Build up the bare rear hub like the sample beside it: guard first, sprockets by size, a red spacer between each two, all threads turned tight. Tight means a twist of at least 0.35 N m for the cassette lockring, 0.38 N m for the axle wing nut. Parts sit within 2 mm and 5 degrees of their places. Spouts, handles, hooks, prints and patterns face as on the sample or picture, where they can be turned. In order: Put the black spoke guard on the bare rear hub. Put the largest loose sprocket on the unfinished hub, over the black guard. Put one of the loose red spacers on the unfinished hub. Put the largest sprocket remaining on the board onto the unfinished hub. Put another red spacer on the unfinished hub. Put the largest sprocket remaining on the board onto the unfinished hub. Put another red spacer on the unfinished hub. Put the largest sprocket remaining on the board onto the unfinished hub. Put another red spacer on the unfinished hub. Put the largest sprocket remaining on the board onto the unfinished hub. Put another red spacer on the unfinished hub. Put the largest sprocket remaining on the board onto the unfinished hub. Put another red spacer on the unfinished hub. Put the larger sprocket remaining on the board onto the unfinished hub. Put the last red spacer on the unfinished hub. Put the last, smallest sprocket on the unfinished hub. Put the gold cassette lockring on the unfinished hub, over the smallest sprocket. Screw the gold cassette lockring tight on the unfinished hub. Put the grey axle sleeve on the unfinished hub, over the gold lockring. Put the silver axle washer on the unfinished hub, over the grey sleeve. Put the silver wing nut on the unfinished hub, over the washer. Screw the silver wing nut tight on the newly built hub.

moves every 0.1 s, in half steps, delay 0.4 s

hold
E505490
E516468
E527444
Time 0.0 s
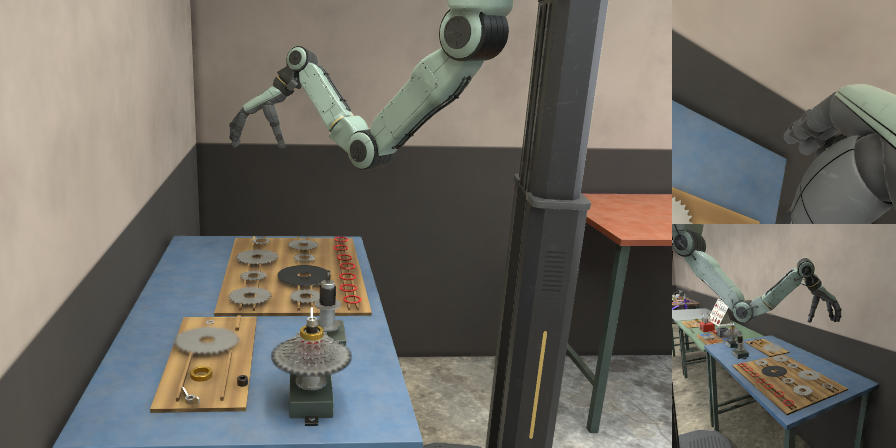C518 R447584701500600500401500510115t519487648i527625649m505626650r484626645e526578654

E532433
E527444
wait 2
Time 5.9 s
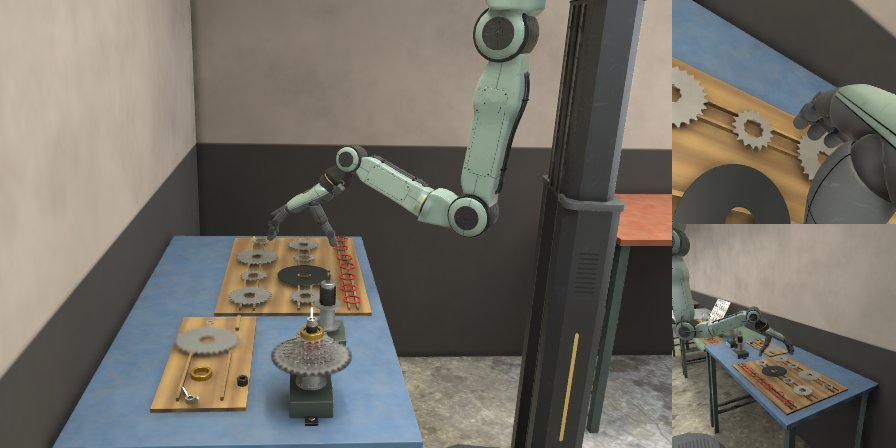C518 R482641650499600501402499522115t520471638i527642638m505642639r484643634e585606606

R502560500498502500500
R502550500
R500536500
R500518500
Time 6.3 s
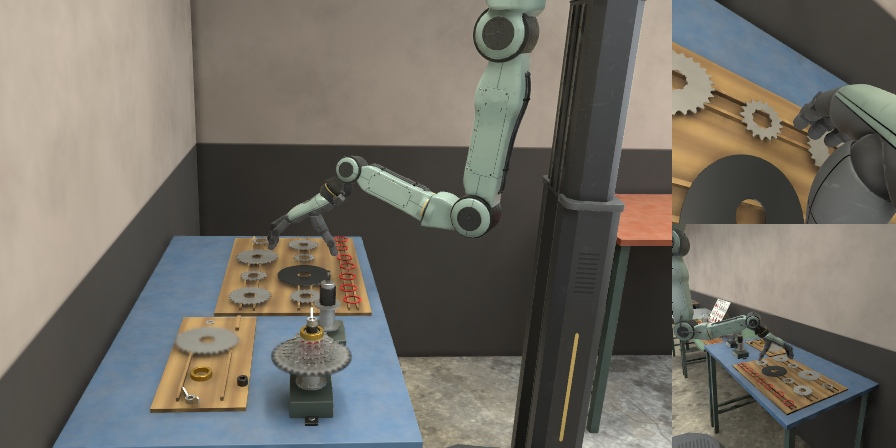C518 R482650650499600500402499522115t519470637i527642638m505643638r484644634e587606605

hold
hold
R500500500
R500502500
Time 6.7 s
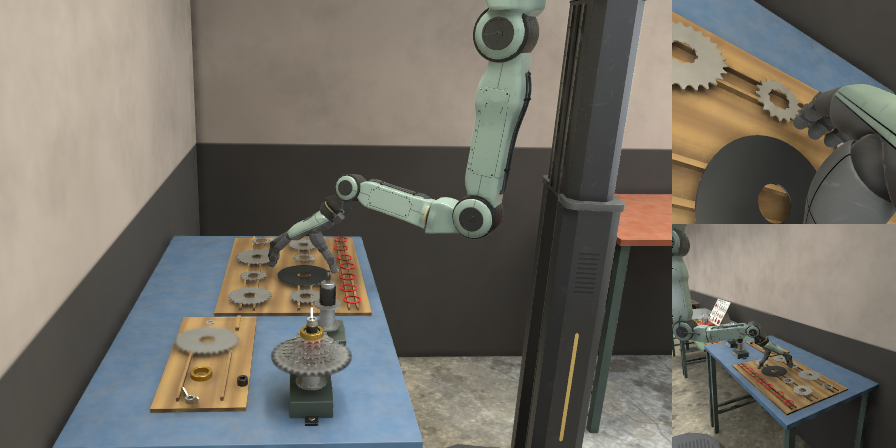C518 R483661650499600499403500523115t520469637i527642638m505643638r484644634e587606605

R500512500
R502522500
R500524500
R500520500
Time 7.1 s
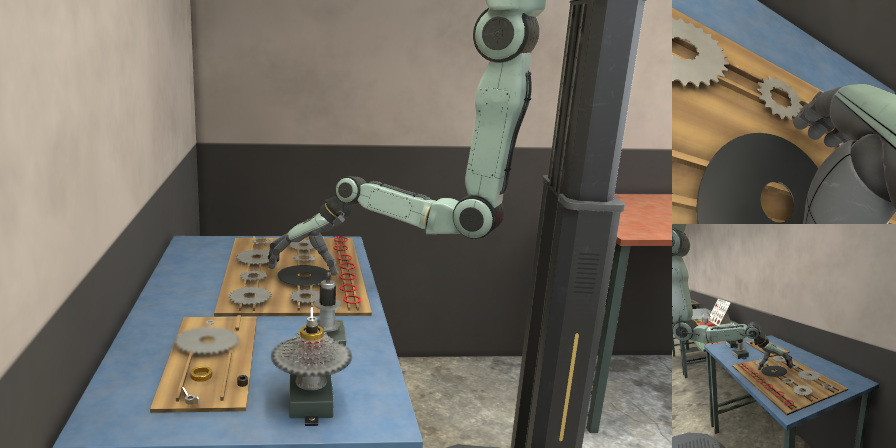C518 R483662650499600500403499523115t520469637i527642638m505643638r484644634e588606605

R500510500
hold
hold
hold
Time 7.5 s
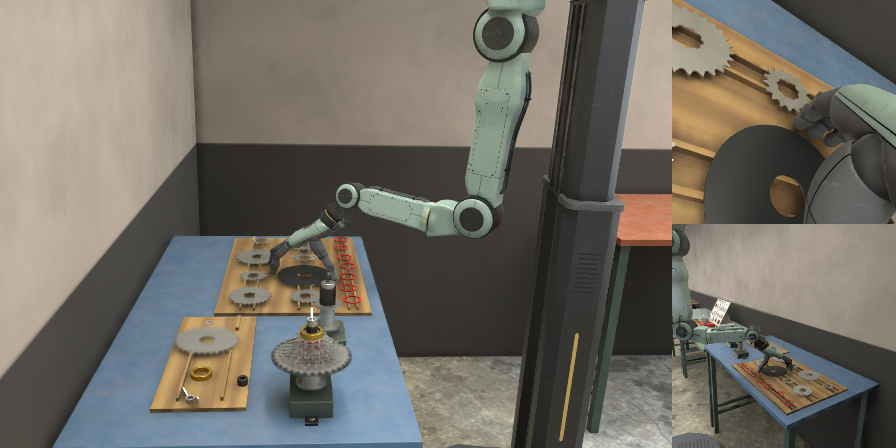C518 R483666650499600500403499523115t520469637i527642638m505643638r484644634e588606605

Rt500504502i500496503m500496503r500496503
Rt500507504i500492505m500493505r500492506
Rt500510506i500490507m500490507r500489507
Rt500509506i500495504m500494504r500494504
Rt500502502i500501499m500492504r500495503
Rt500495496i500496501m500496501r500497502
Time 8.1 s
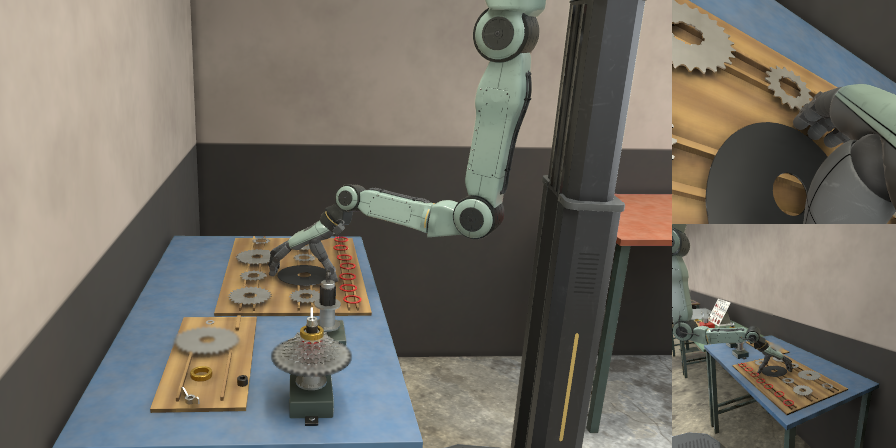C518 R483667650499600500403499523115t520471638i527640640m505642640r484642636e588606605

Rt500498497i500493503m500495501r500495503
Rt500501499i500492504
Rt500504501i500496502
R502502498t500505502i500496502m500493502r500498501
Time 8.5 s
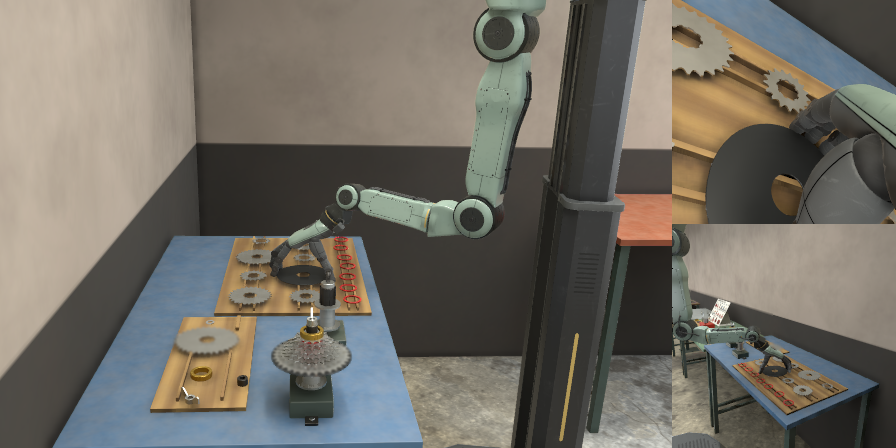C518 R482666651498600500403498523115t520475642i527637643m505639643r484634641e588606605

R502494498i500495502r500497501
R502486500
R500484500t499502500i499494502m500499501
hold
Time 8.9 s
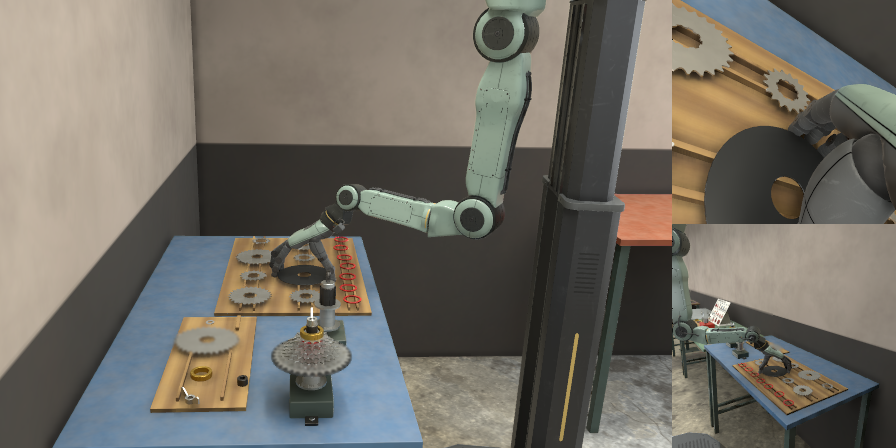C518 R482666650498600500403498523115t520474640i527634645m505638643r484629644e588606604

R500496500
hold
hold
R500480496500498500500
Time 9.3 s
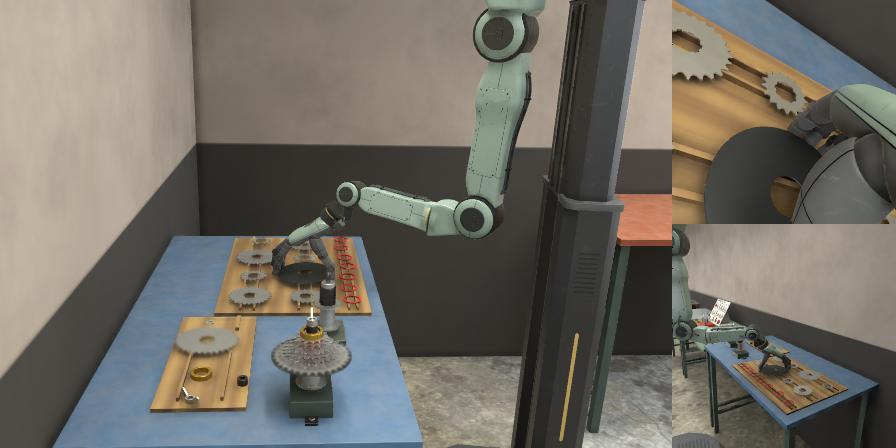C518 R483664650499600500403499523115t521476640i528633645m505635645r484629645e588606604

R501458490
R506440477500498500500t497502500
R508430461500498500500
R510428443500496500500
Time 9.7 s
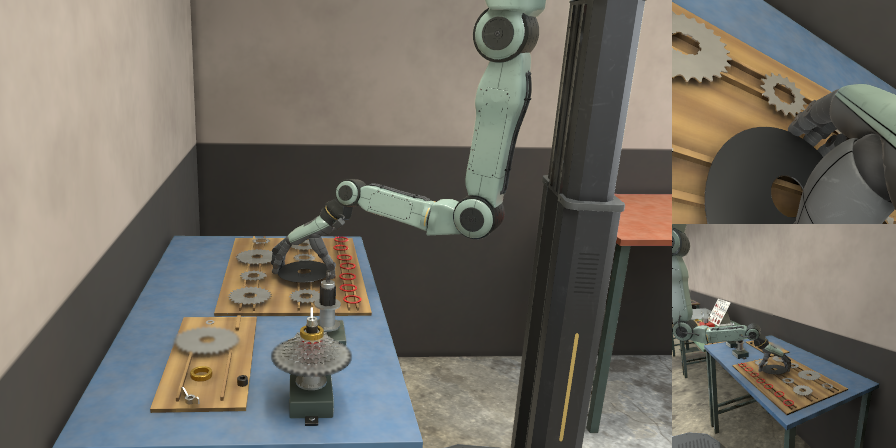C518 R483663650499600500403499522115t521476640i527633645m505635645r483629645e588606604

R515432430498494500500
R516436422498494500500
R516442416496494500500
R515448414496494500500
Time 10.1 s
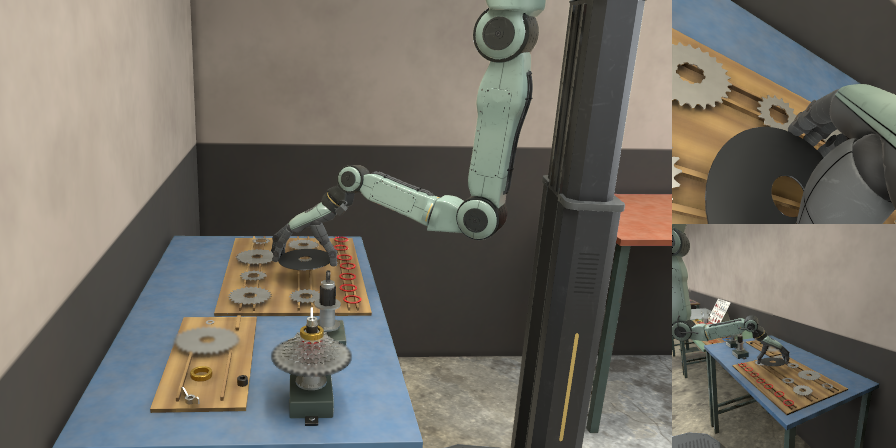C518 R484651645499600500402499521115t520476640i527634645m505635645r483629644e590606603

R517454410496494500500
R519458408496494500500t499502501i499495502m501498500r502496501
R519462408498492502500
R518466406498492502500
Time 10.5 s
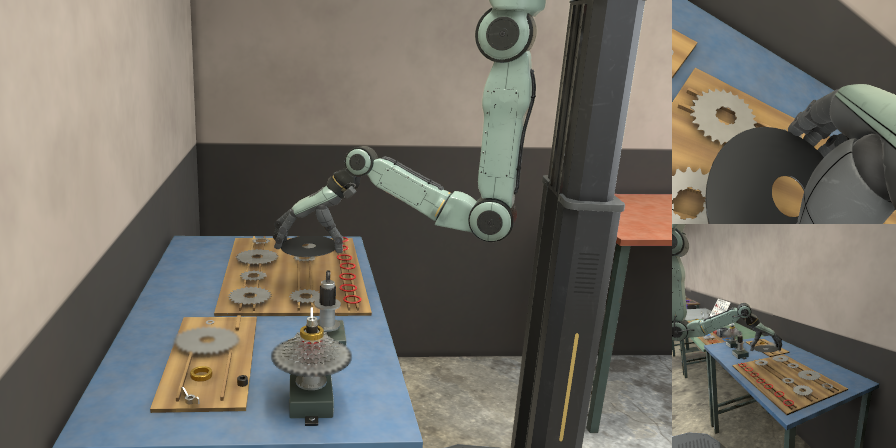C518 R487637628498600499401498517115t519476640i527634645m505635645r483629644e596606601

R518470404496494500500
R518474402496494500500
R520478401496494500500
R520484401496494500500
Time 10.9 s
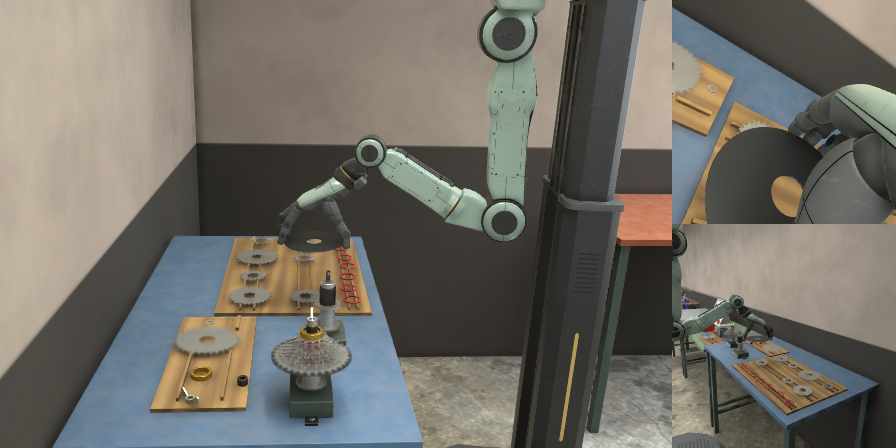C518 R491627608496600498401497513115t520476640i527634645m505635645r484629644e601606601

R520492401496494500500
R517502408498494500500
R514512420
R510522443
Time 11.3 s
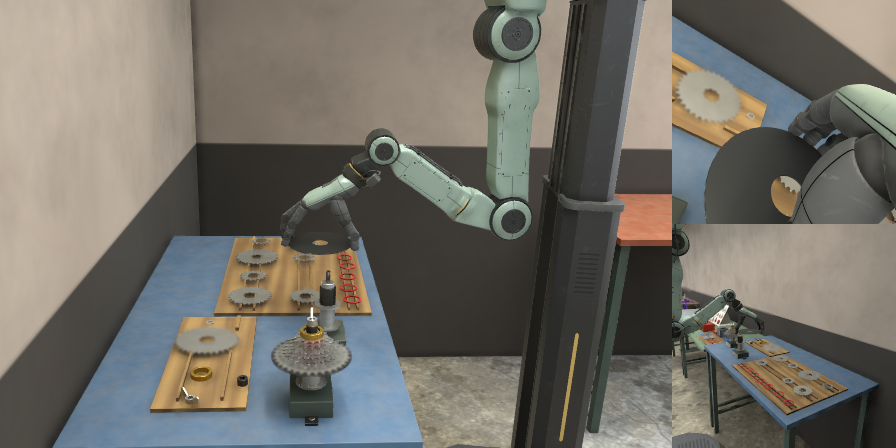C518 R496620584495600496400496508115t520476641i527634645m505635645r484629644e602606604

R506526465496498500500
R505518485
R502506498
hold
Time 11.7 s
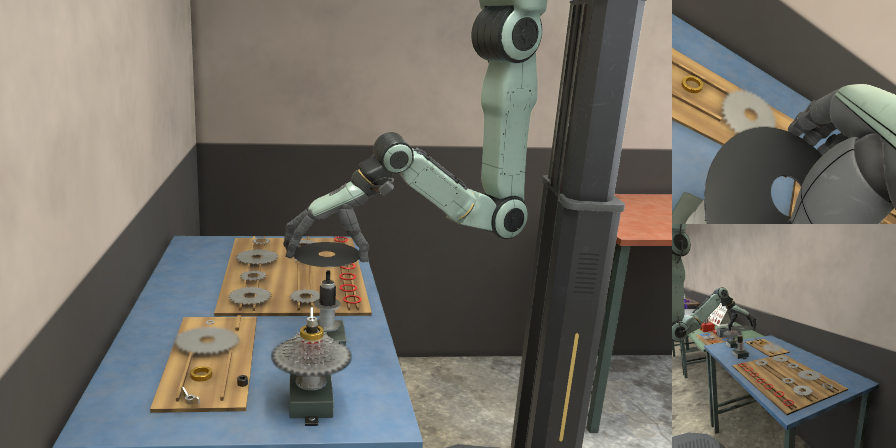C518 R499621566495600496400495505115t520476641i527634645m506635645r484629644e600606606

hold
R500516498
R498532498
R500538498
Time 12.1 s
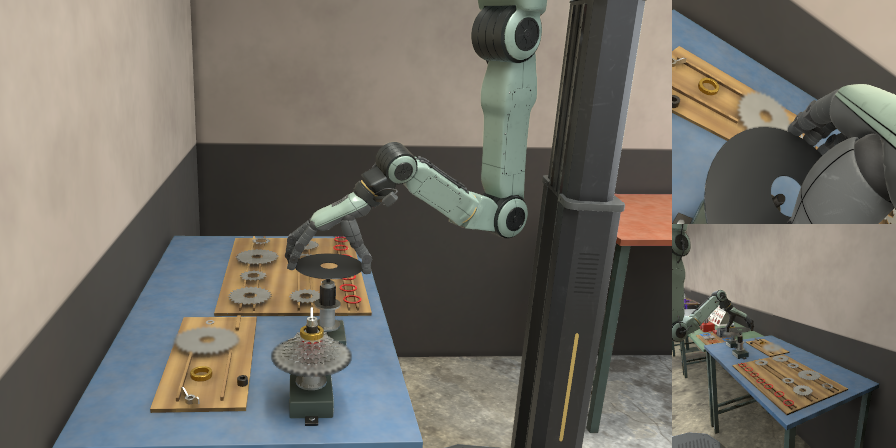C518 R500625562495600495400495505115t520476641i527634645m506635645r484629644e601606607

R500538500498500500500
R500538500
R500538500
R500538500
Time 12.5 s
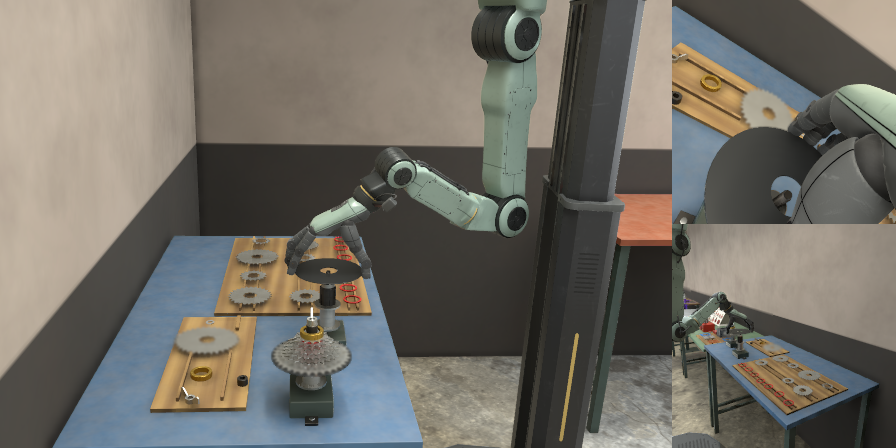C518 R500629561495600494400495504115t520476641i527634645m506635645r484629644e603606608

R500538500
R500536500
R502530500
R502518500
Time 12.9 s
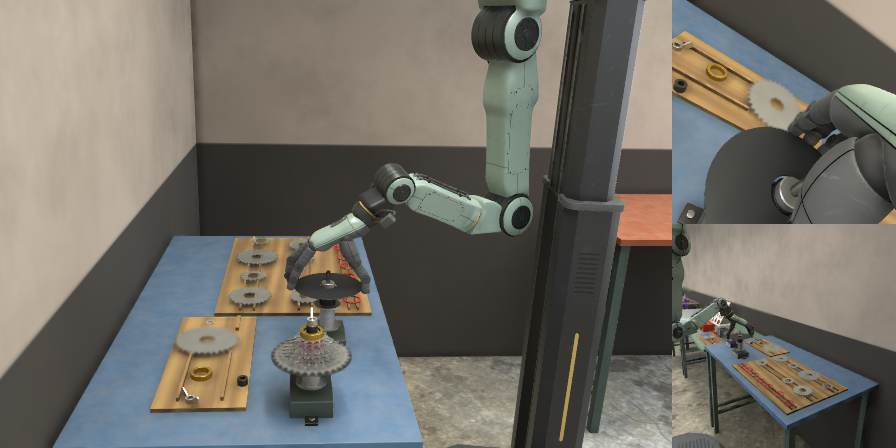C518 R500637561495600494400496504115t520476641i527634645m506635645r484629644e605605609

hold
hold
hold
Rt501501501i500497501m500499500r500498501
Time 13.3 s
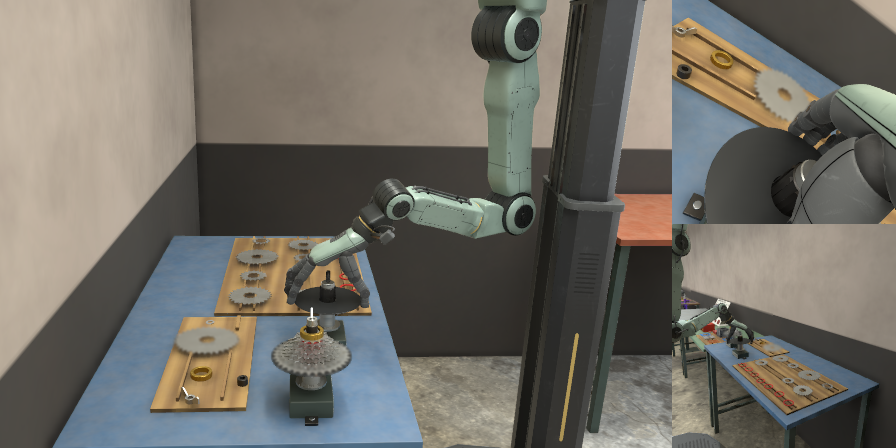C518 R500645561495600494400495504115t520476641i527634645m506635645r484629644e607605610

Rt501500500i500499500m500499500r500499500
Rt500500499i500501500m500501500r500501500
Rt499499499i500501499m500501499r500501499
Ri500501499m500502499r500501499
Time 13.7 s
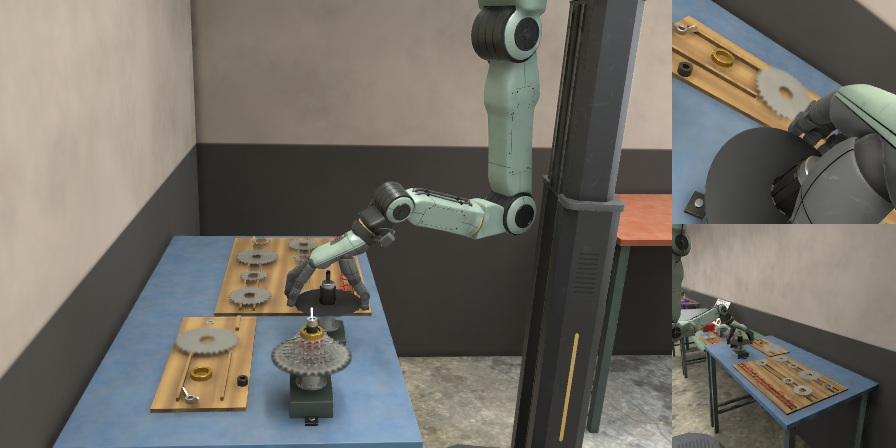C518 R500646561495600494400495504115t520476641i527634645m506635645r484629644e607605610

Rt500498499i500501499m500502498r500501499
Rt497495497i500505496m500505496r501506496
Rt500494497i499509493m500506495r500510493
Rt500497498i499507494
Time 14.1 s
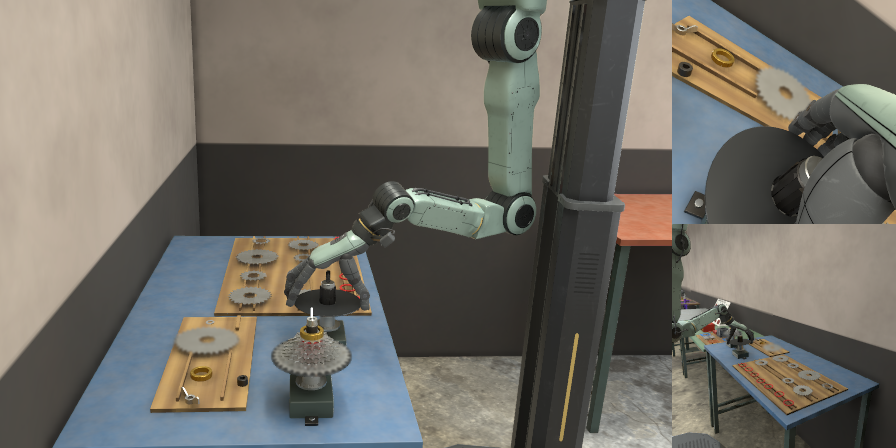C518 R500646561495600494400495504115t520474640i528635644m505636644r484630644e607605610

Ri500503497r500508494
R500492500
R500476500t501500500i500499501
R500460500
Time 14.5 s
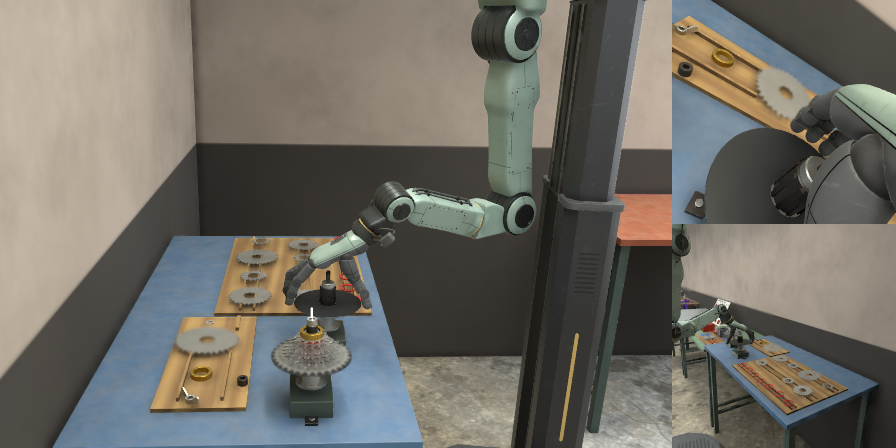C518 R500646561495600494400495504115t518469637i527642639m505642639r484638638e607605610

R498446500502500498500
R498434500506500495500
R498426498507500493500
R492430497507500493500
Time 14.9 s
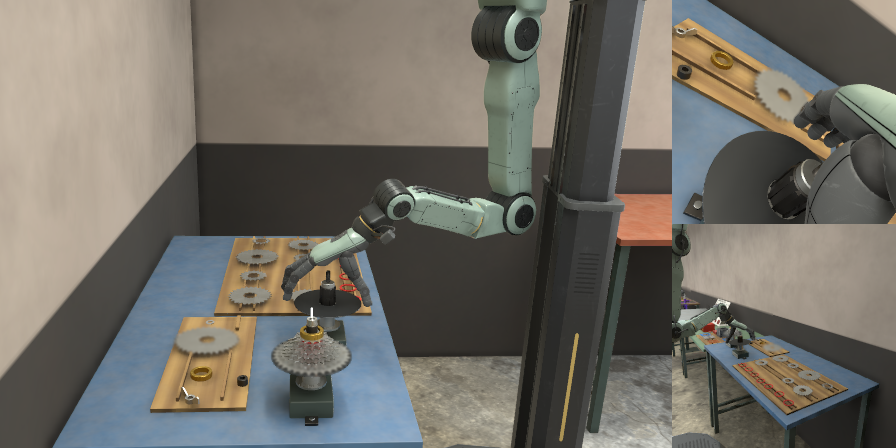C518 R500643561495600494400495505115t519470637i527643637m505643638r484644634e607605610

R482444498508500495500
R480464498
R490484499502500498500
hold
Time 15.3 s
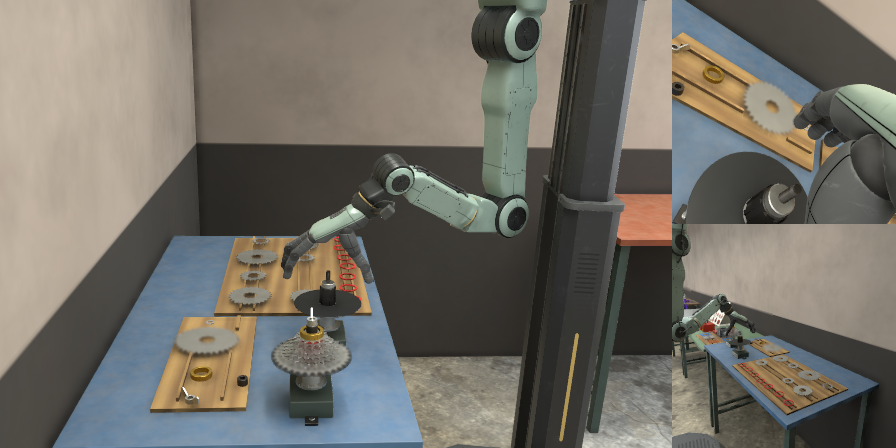C518 R500629561498600497400498505115t519469637i527642638m505643638r484644634e600606606

R500500502
hold
R496490500502498500500t500504502i500497502m500497502r500496503
R492470499502496500500i500497501m500499500
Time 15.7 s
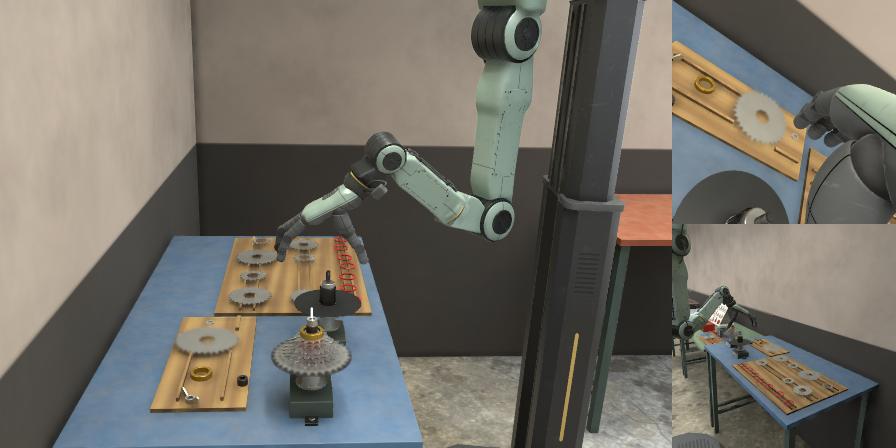C518 R497620561500600500400500505115t519469637i527642638m505643638r484644634e592606601

R474456501504494498500t500515506i500491503m500496501
R446456505508492497500t500501501i500499501m500498502
R423468510510488497500t500504502i500498501m500499501
R409486511512486497500t501514505i500492504m500495502
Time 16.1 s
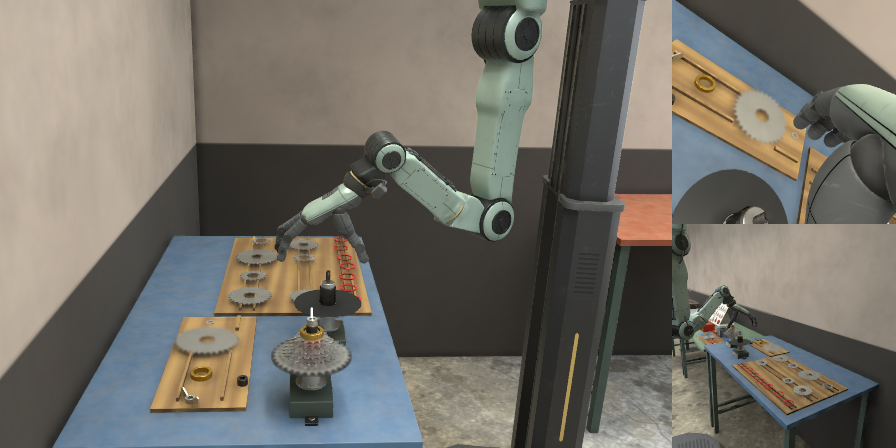C518 R497620561500600501400500504115t519470637i527642638m505642639r484643635e591606601

R404504510514486499500t500497499i500502499m500501500
R406522510514484499500t500492497i500504499m500501501
R417542511514482499500t500488495
R429562509514482499500
